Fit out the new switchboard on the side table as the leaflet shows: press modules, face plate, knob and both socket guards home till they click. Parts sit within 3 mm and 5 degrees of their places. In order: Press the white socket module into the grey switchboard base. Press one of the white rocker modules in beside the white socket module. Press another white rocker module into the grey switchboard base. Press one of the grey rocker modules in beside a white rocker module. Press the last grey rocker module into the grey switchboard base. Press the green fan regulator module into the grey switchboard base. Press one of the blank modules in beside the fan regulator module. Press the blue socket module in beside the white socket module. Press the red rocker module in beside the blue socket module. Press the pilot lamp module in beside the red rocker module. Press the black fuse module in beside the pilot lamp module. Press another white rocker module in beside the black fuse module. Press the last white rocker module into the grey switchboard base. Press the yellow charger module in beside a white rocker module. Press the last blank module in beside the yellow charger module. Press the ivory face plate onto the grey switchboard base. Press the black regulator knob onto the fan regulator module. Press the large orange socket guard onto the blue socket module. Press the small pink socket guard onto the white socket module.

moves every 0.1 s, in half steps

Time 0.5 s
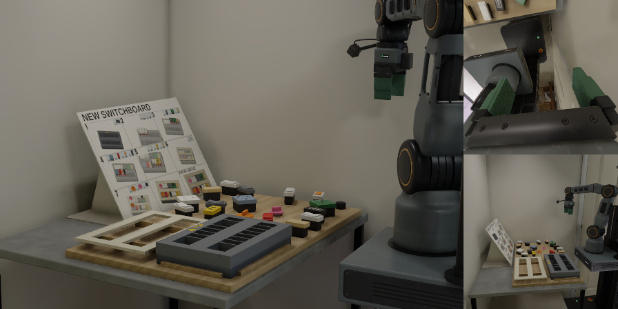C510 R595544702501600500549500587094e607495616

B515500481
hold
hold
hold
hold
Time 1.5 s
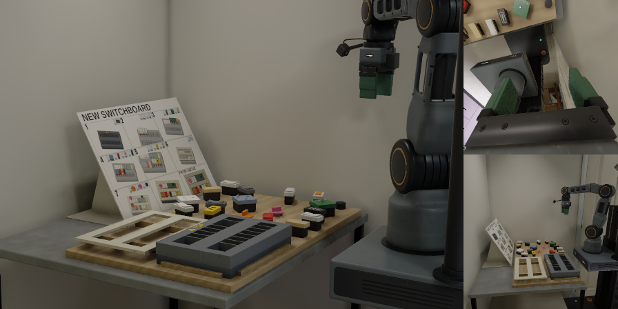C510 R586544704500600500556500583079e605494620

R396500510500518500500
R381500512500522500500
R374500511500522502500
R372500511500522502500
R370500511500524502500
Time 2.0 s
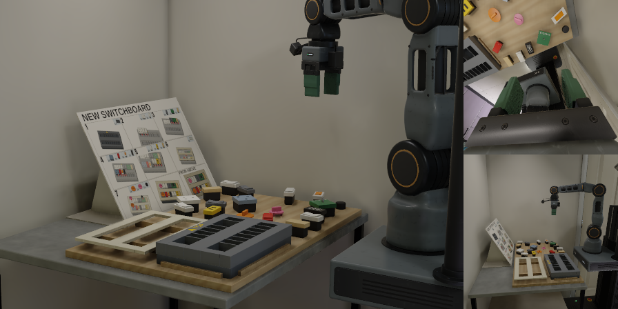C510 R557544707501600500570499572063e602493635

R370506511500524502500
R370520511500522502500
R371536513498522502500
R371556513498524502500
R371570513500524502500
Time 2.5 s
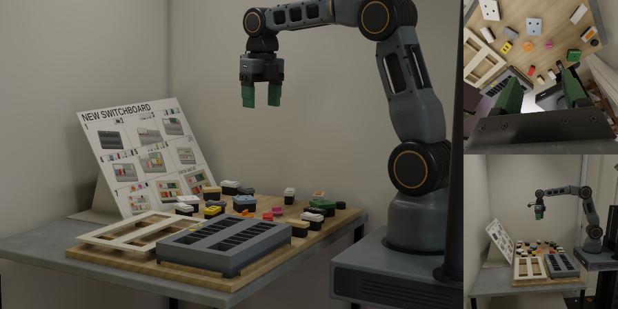C510 R518554711501600500585499552063e583497653

R372576511500522502500
R372580511500522502500
R377582513500522502500
R387582511500522502500
R410580509502518502500
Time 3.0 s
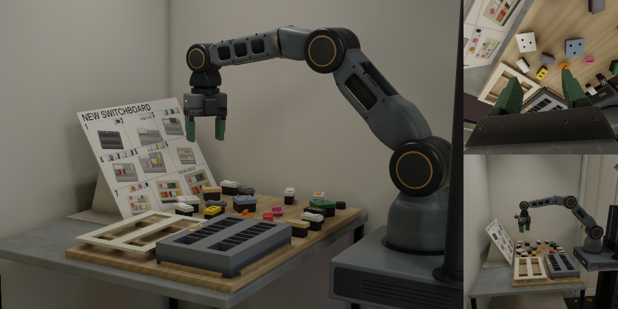C510 R485576714501600500594499534063e556515666

R436580508502512502500
R464580504500506502500
R484580504500504502500
R494576503
R498566502
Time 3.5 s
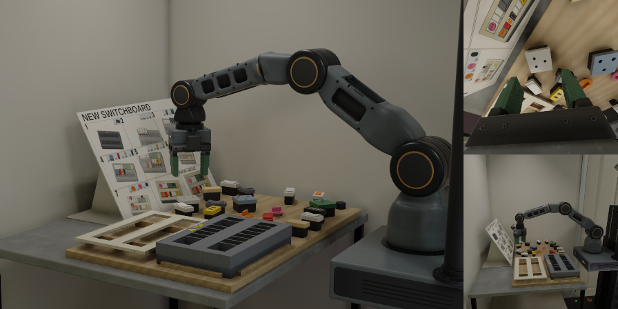C510 R478597715500600500596500529063e547527669

R500548502
R500528502
R500514500
hold
hold
hold
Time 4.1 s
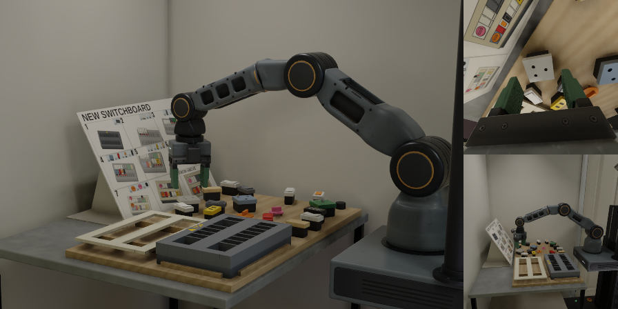C510 R478603715500600500596500529063e546529670

R498506502
R496514504500498500500
R498522504
R500528502
R500528500
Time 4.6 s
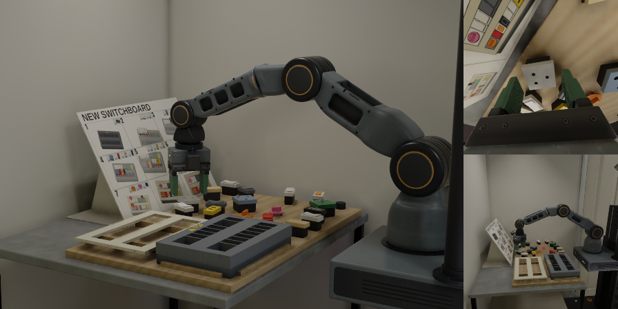C510 R478608715500600500595500530063e545531671

R500524500
R500520500
R500516500
hold
hold
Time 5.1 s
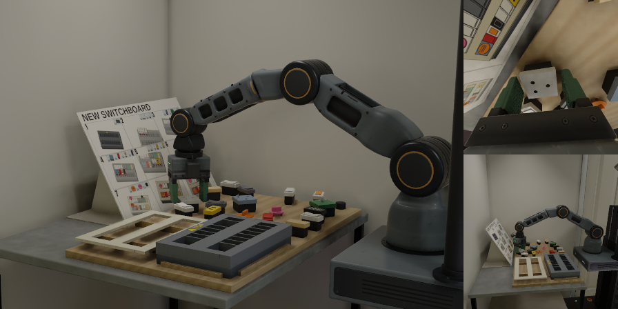C510 R478613715500600500595500530063e544533672

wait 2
R500500500500500500460
R500500500500500500460
R500500500500500500460
hold
R500500500500500500460
R500500500500500500460
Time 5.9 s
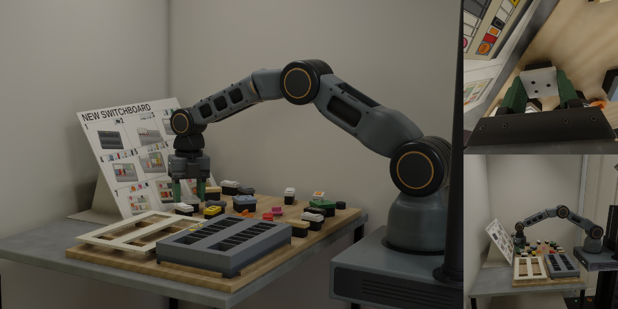C510 R478612715500600500595500530049e544533671

R500500500500500500490
R500500500500500500490
R500498500500500500490
R500490500
R500476500
R502454500
R502438496500496500500
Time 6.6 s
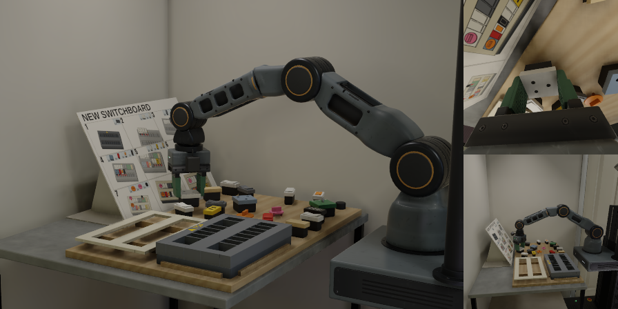C510 R478607715500600500595500530049e545530671

R502434480500484500500
R503442459500472500500
R504460433500454500500
R506480411500438500500
R507492392500428498500
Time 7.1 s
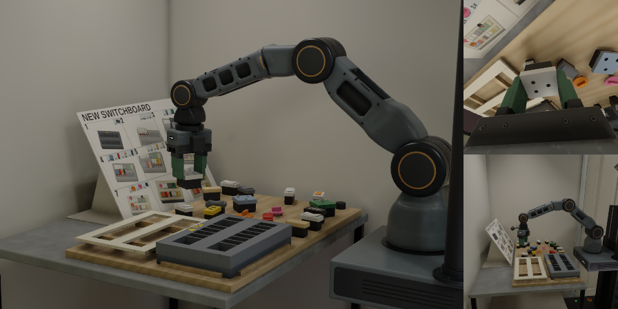C510 R478594704499600501583500556049e550519662

R508496382500424498500
R508500378500422500500
R508500376498420500500
R508500378498420500500
R508500378500422500500
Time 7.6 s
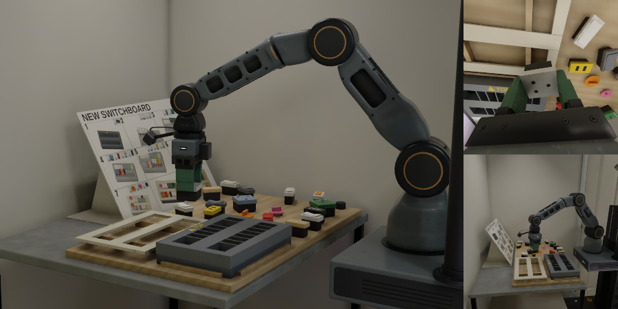C510 R480594668500600500515500599049e555509647

R508500378500422500500
R508500378500420498500
R508500378498422498500
R508500380498424500500
R507500388500426500500
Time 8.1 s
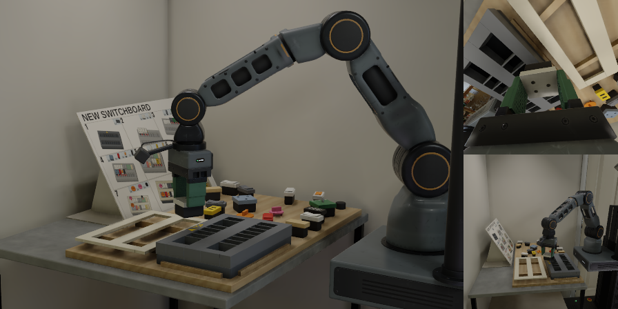C510 R482594634500600500443500582049e558506634

R507500403500432500500
R505506427498448500500
R502510451498464500500
R501512476498480500500
R499510492
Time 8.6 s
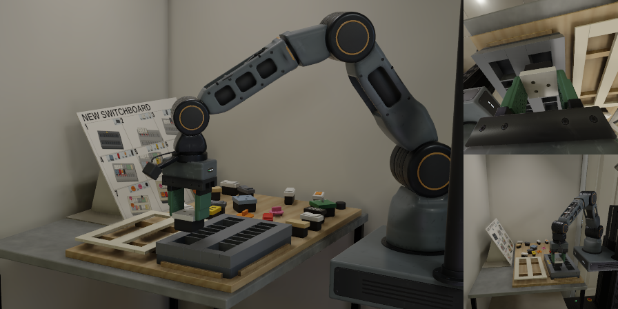C510 R483596616500600500413500550049e558507628

R500506498500500500500
hold
hold
hold
R496500500
R492502501
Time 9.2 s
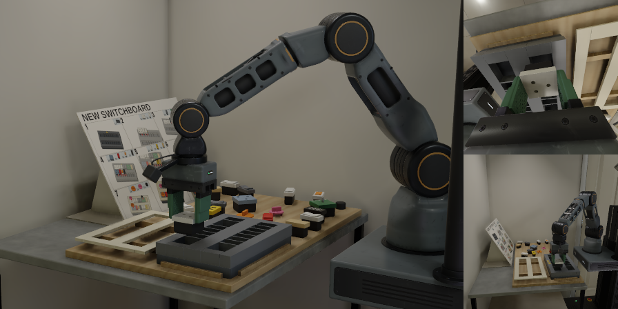C510 R483597616500600500413500550049e557507627

R494506501
R498508500
R500512500
R500516500
R500518500
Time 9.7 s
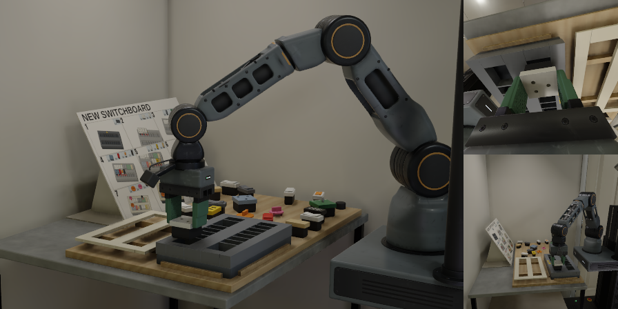C510 R482599616500600500413500550049e555508627

R500516500
R500516500
R500518500
R500518500
R500514500
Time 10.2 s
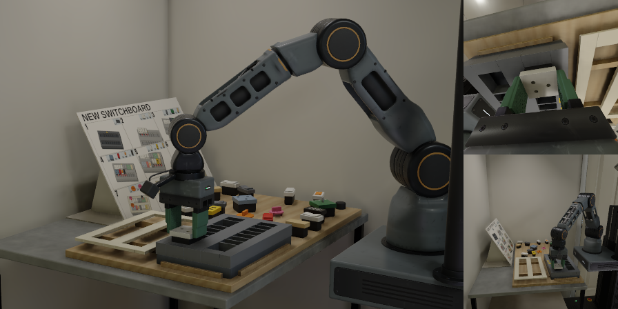C510 R482605616500600500413500550049e553510627

R500510500
R500508500
R500508500
R500508500
R500508500
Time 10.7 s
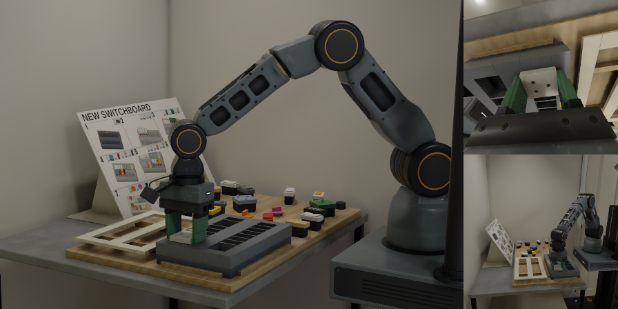C510 R482607616500600500413500550049e552511627

R500512500
R500516500
R500520500
R500524500
R500526500
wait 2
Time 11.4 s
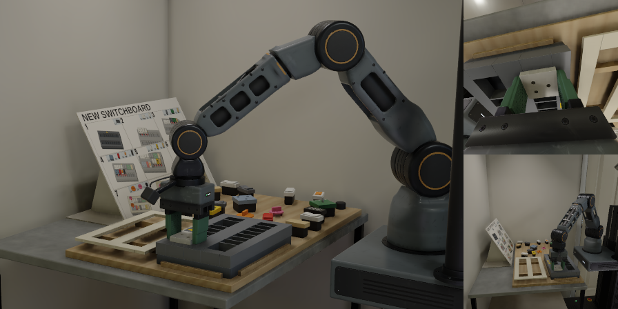C510 R482607616499600500413500550049e552511627

R500514500
R500504500
R500500500
R500498500
hold
hold
R500496500
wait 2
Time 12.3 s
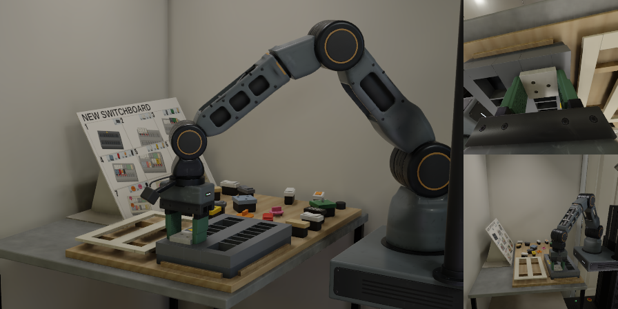C510 R482607616499600500413500550049e553511627

hold
hold
R500496500500500498514
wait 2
R502498500502500500500
hold
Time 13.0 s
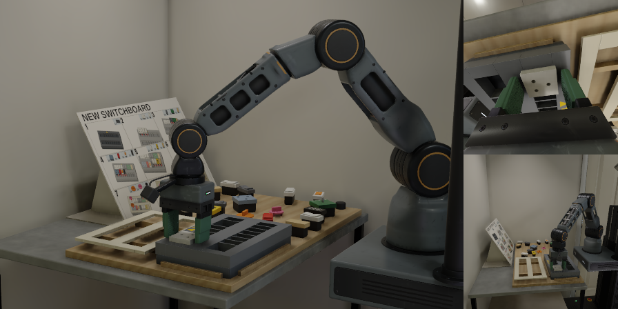C510 R482606616499600500413499550063e553511627

hold
R500496500
R500488502
R501476506
R499466512500502500500
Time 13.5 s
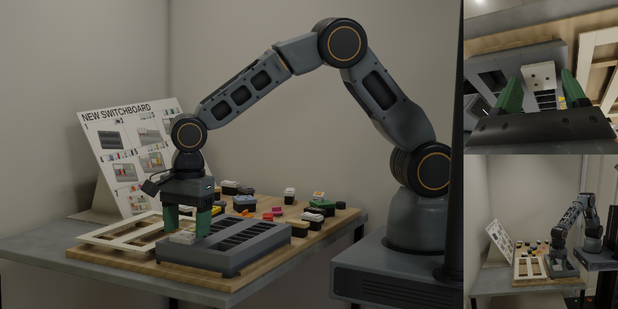C510 R482603616500600500413500550063e554510627

R499468528500506500500
R496478553500508498500
R493492581500510498500
R492498606500514500500
R494500620500516500500
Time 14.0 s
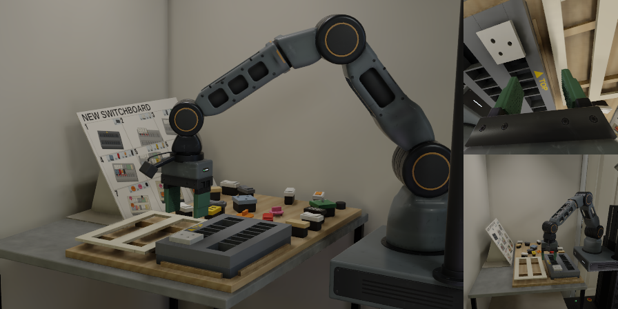C510 R481599637500600500419500559063e555508634

R493500626500516500500
R491500628500516500500
R491500628502516500500
R493500628502516500500
R493500628502516502500
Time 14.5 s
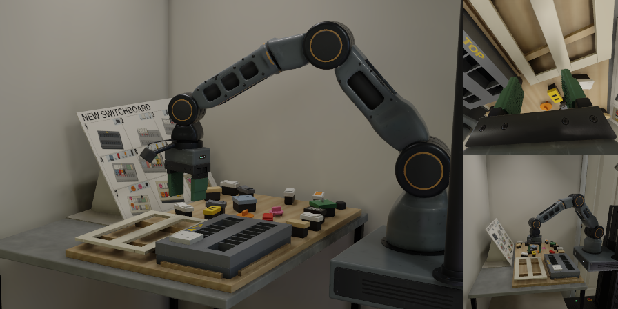C510 R479599672500600500429500571063e553512648

R492502622502516502500
R493504608500514500500
R494512587500512500500
R495524561502510500500
R498528532
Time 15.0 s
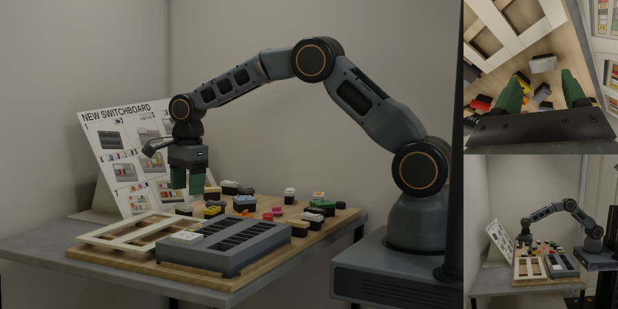C510 R478602696500600500438500578063e548520660

R499522512
R498512504
hold
hold
hold
R500510498
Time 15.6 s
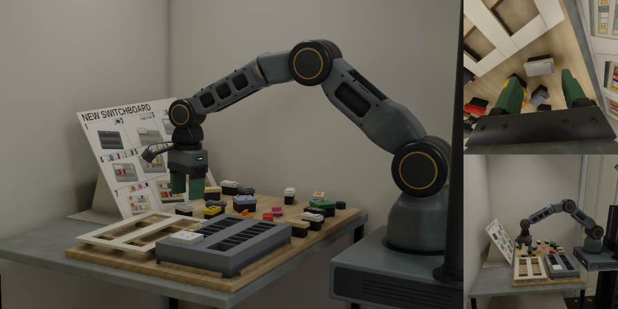C510 R478605697500600500438500578063e547521662

R500518498
R500526498
R500528498
R500524500
R500518500
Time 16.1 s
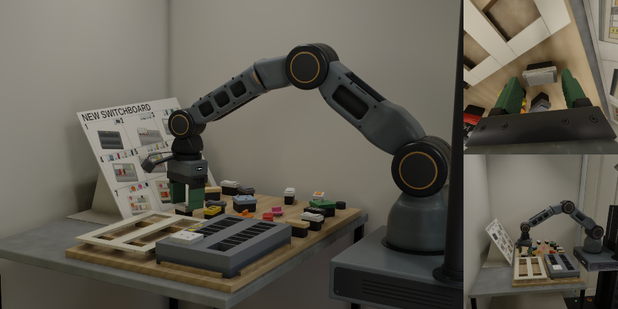C510 R477611697500600500438500578063e546524662

R500510500
hold
hold
R500500500500500500460
R500500500500500500460
R500500500500500500460
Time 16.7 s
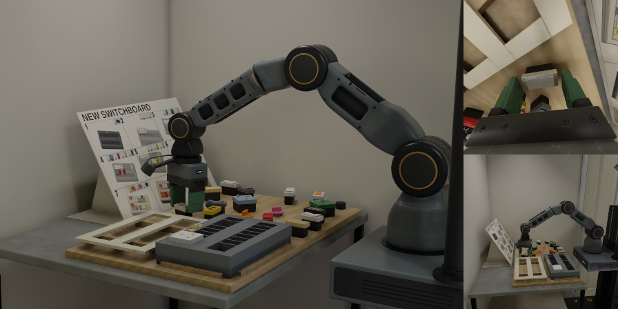C510 R477612697500600500438500578059e545524662

hold
R500500500500500500460
R500500500500500500490
R500498500500500500490
R500490500500500500490
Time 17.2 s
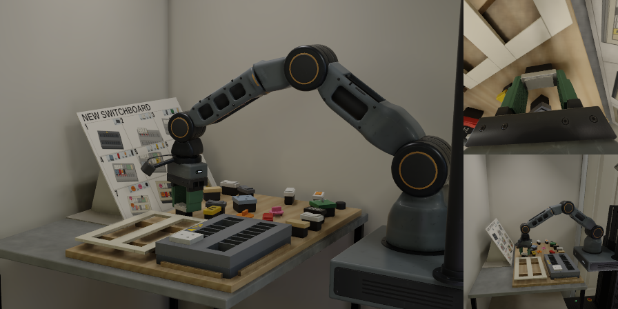C510 R477612697500600500438500578048e545524662

R500476500
R500456500
R502440496
R504436481500498500500
R505442461500494500500
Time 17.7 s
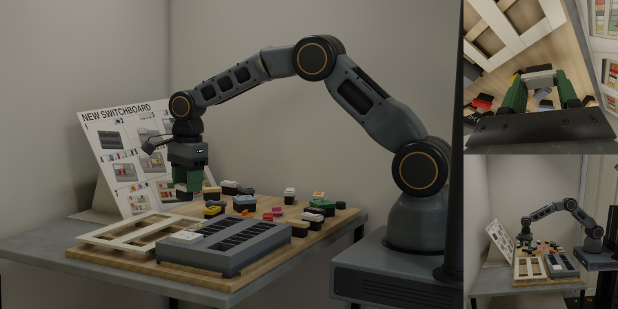C510 R478598694500600500437499578048e549519660

R510460434500488500500
R514478412498486500500
R518490395498484498500
R519498385500482498500
R518500379500482500500
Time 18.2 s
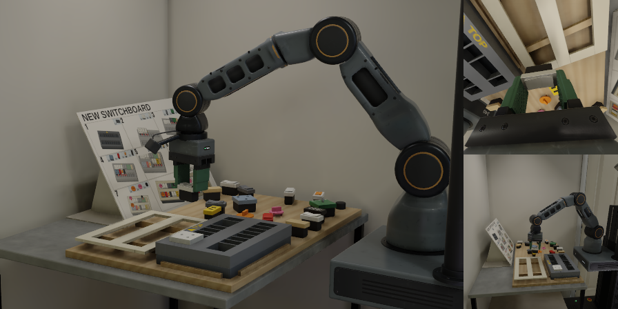C510 R482594667500600501426500567048e556509648

R518500379498482500500
R520500379498482500500
R518500381500482500500
R517500389500484500500
R515502404498486500500
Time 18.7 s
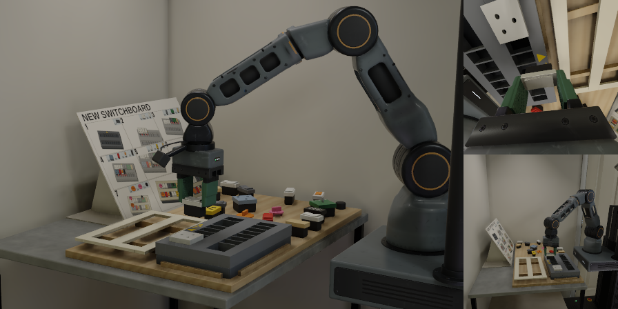C510 R486594635499600501416499554048e561504635

R512508428498488498500
R506512451498492498500
R503512475
R501510492500498500500
hold
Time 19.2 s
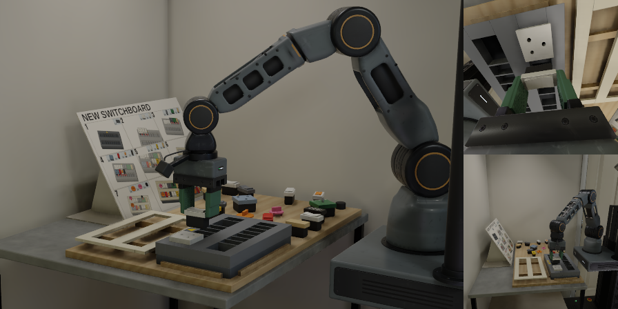C510 R488596625500600500413500549048e561504631

hold
hold
R500506500500502500500
R498512500
R498516500
R500514502
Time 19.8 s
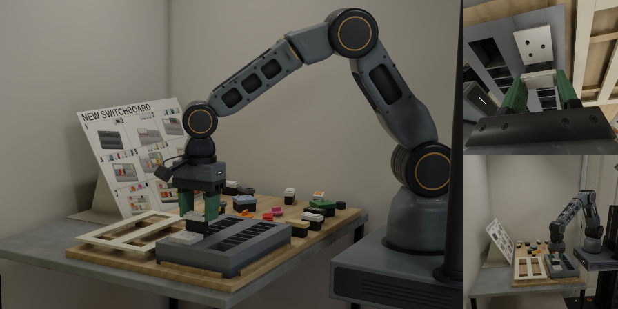C510 R487599625500600500413500550048e560505631

R500514502
R500516500
R500518500
R500518500
R500518500
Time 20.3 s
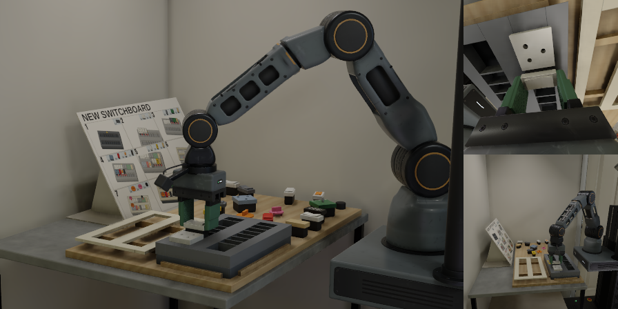C510 R487603625500600500413500550048e558506631

R500518500
R500516500
R500512500
R500514500
R500516500
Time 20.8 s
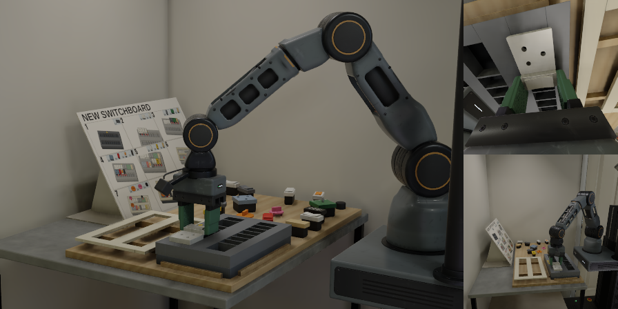C510 R487605626500600500413500550048e557507631

R500518500
R500522500
R500520500
R500518500
R500522500
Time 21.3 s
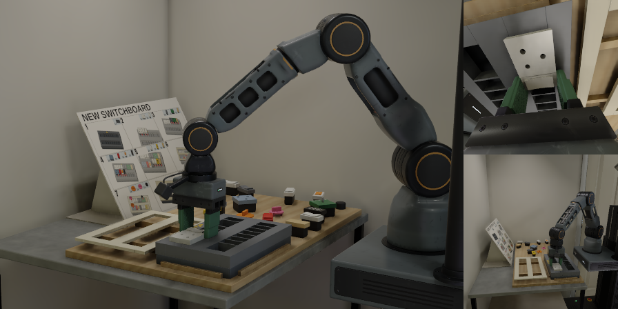C510 R487607626500600500413500550048e556508631

R500526500
hold
hold
R502512500
R502502500
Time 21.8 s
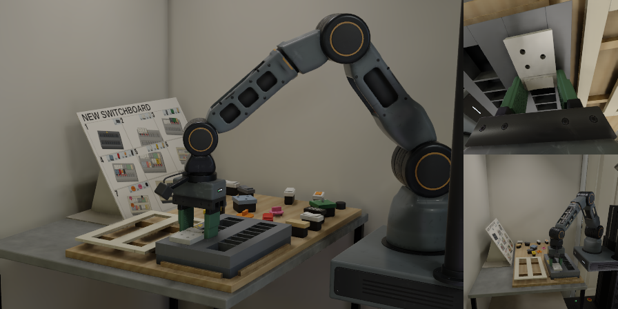C510 R487607626499600499413500550048e556508631

R502498500
R502496500
hold
hold
R500496500
hold
R500500500
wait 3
R500500500500500500515
hold
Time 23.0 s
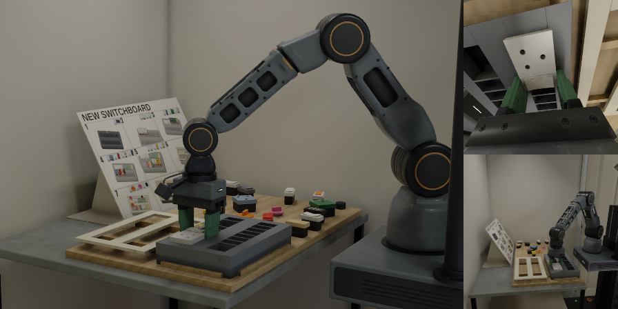C510 R487607625500600500413500550048e556507631

hold
hold
hold
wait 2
R500492500
R500480502
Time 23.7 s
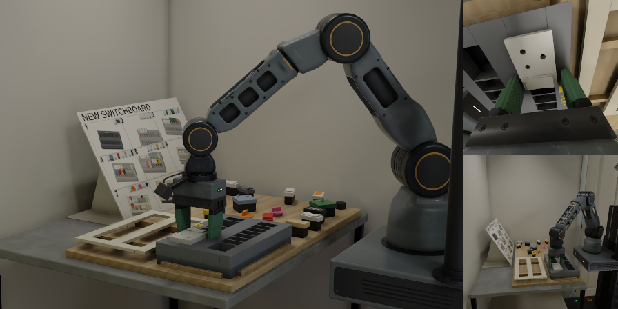C510 R487607625500600500413500550063e557507631

R505468505
R513464511500502500500
R531470525
R549484543500502500500
R568494560500502500500
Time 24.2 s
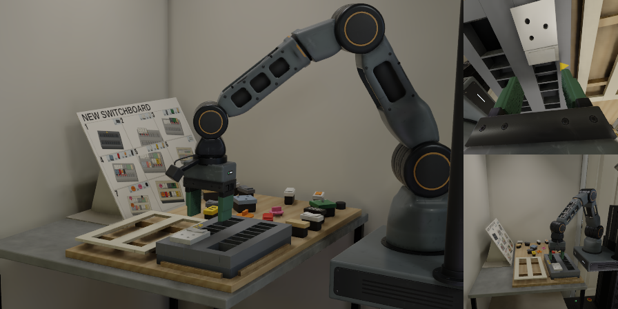C510 R494599631500600500414500551063e565502633

R585498575500504500500
R594500582500504500500
R597500585500504500500
R599500587502504498500
R599500585502504498500
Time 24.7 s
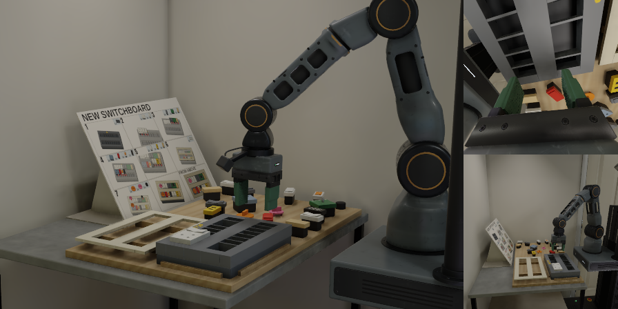C510 R520599653499600499416500554063e584495639

R599502585
R599502585502504500500
R592502580
R581504571502504498500
R561516553
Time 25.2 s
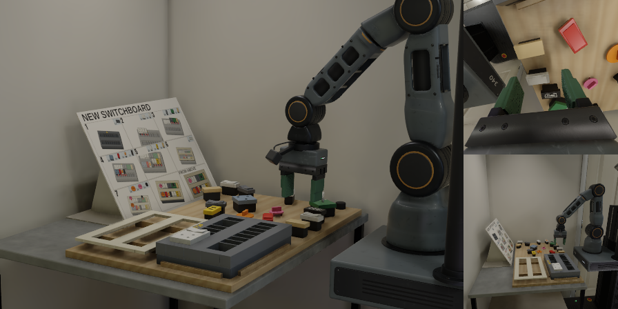C510 R545599674499600499418500557063e598493638

R543528537
R523528521
R507520509
R500510502
R500504500
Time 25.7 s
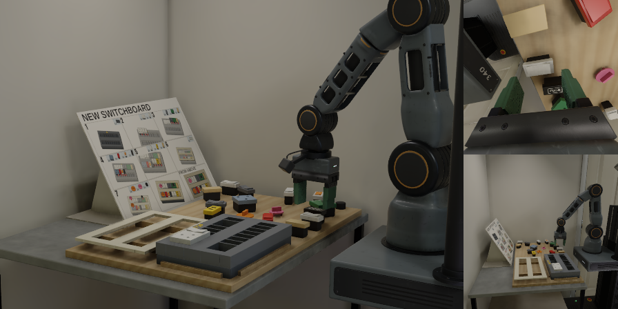C510 R551605679500600500418500558063e595493640

hold
hold
R500500498500502500500
R498504496
R497510494
R499516494
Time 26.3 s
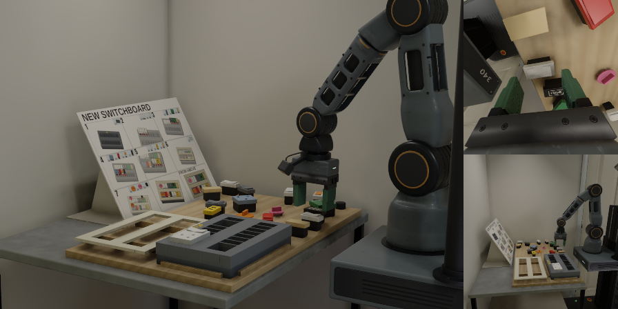C510 R551606679500600500419500558063e595493641

R500522498
R500526500
R500524500
R500518500
hold
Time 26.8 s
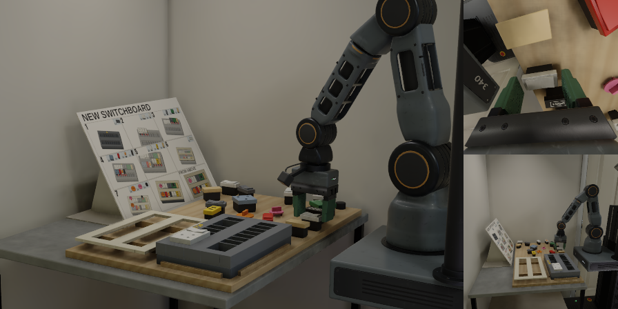C510 R551612678500600500419500558063e590494645

R500502500
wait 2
R500500500500500500460
R500500500500500500460
R500500500500500500460
hold
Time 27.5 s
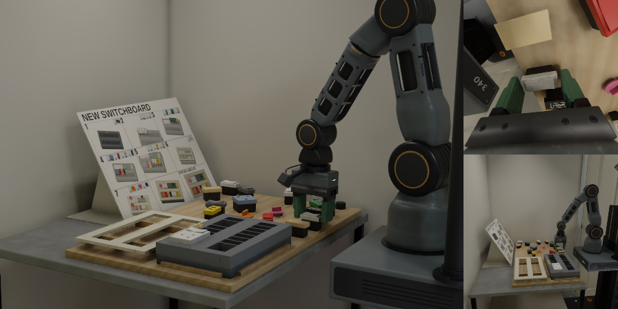C510 R551612678500600500419500558056e590494645

R500500500500500500460
R500500500500500500460
R500500500500500500490
R500500500500500500490
R500498500500500500490
R500490500
R500476500
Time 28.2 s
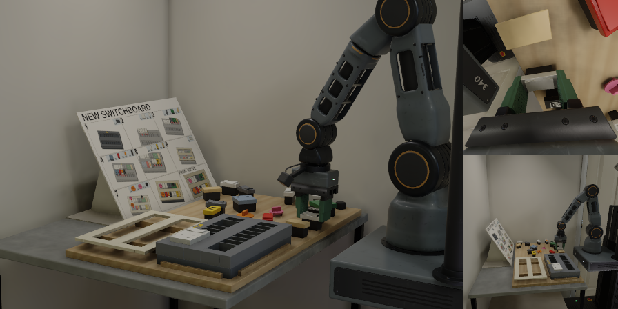C510 R551612678500600500419500558048e591494644

R500454500
R496436496
R482432486
R464442472
R442462454498496500500
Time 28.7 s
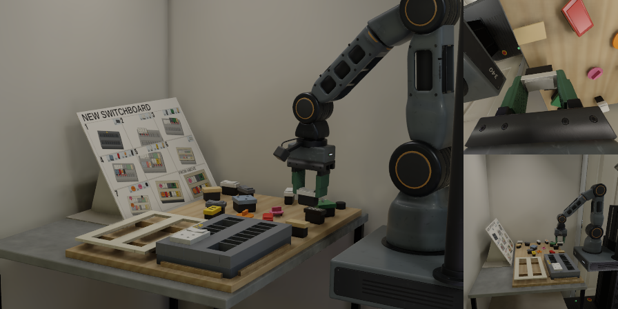C510 R547596675500600501419500558048e601493636

R424482440
R411494428498496500500
R402498421498494500500
R400500419
R398502419498496500500
